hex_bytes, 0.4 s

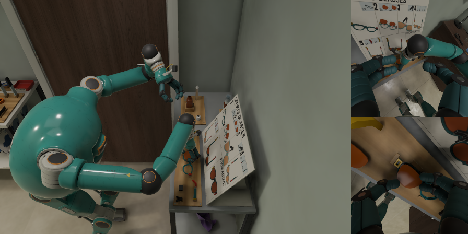R 32 987 762, 1 100 0, 67 -1 -74, 36, tips 0 -27 129, 12 27 130, -12 26 130. L -14 705 847, 47 65 -60, -53 -33 -78, 49, tips 0 34 130, 12 -32 131, -12 -32 131. Camera 1010, -2 69 72, 100 2 0

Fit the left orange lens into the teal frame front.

7EE80D8407FA8036DED408008008008008008008008008008008008008008008009D2800800800800800800800800800
